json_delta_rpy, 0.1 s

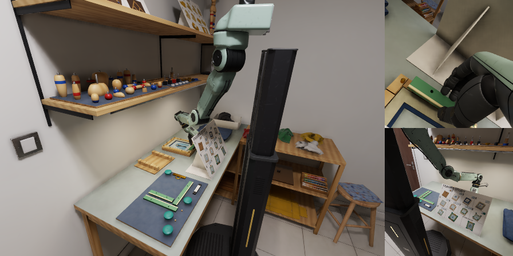R 307 -431 68, 1 -2 -100, -98 19 -1, 21, tips 19 34 149, 31 75 150, 8 74 150, -13 51 68. Base. Camera 55 855 741, 19 -91 -38, -98 -22 3

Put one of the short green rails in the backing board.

{"arm": {"position": {"x": -0.1, "y": 0.1, "z": -2.0}, "grip": 0.06}}
